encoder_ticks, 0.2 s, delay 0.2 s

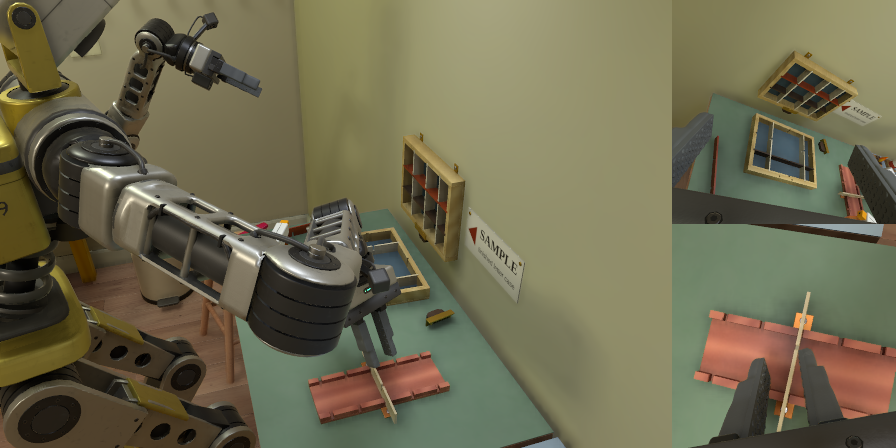R joints 72 75 -96 124 -125 93 140, 333 -389 73, 4 -44 -90, -100 -8 0, 25. L joints 36 38 -10 137 -118 83 42, 432 128 333, 66 -59 -46, -43 -80 41, 110. Torso joints 312. Base. Camera -51 -844 666, 48 70 -52, 81 -58 -3
2872,2898,951,3462,628,3107,3637,25,2458,2481,1932,3611,700,2993,2528,110,312,0,0,2048

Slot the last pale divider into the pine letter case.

2904,2858,927,3400,712,3139,3791,25,2462,2480,1932,3610,702,2996,2529,110,310,0,0,2048
